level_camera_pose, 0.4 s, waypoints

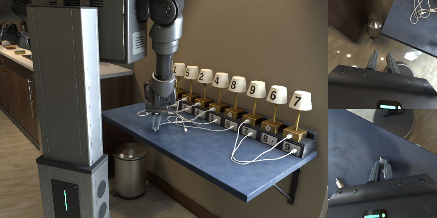R -23 580 1377, -7 93 -36, -98 0 19, 12. L -461 405 1502, 37 82 44, 77 0 -64, 25. Base. Camera 604, 1 33 94, 100 -3 0
R494645594493593464402500519012 L385601626537582544577500436025 B500500500

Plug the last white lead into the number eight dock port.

R498638590500598480400500498000 L385601625
